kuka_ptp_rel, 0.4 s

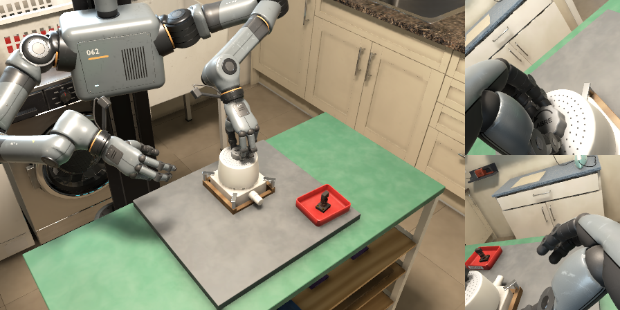R joints 42 48 -30 100 -97 49 -134, 563 22 217, -15 80 -57, 98 19 1, 69, tips 17 4 124, 27 89 125, 6 89 125, -13 40 66. L joints 89 98 -95 140 53 -63 87, 524 244 161, 4 -1 -100, -98 -22 -4, 29, tips 18 -24 123, 26 -71 125, 6 -68 124, -14 -43 57. Torso joints 634. Camera 1435 -116 945, -73 27 -63, 35 94 0

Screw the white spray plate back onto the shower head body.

R: PTP_REL {A1 0.09, A2 0.00, A3 -0.09, A4 0.21, A5 -0.25, A6 -0.03, A7 0.33}
R: GRIP(68.4)
L: PTP_REL {A1 0.12, A2 5.51, A3 1.42, A4 -5.37, A5 27.04, A6 21.74, A7 -53.86}
L: GRIP(14.5)
L: SET_thumb({thumb_x 0.3, thumb_y 0.5, thumb_z 1.8})
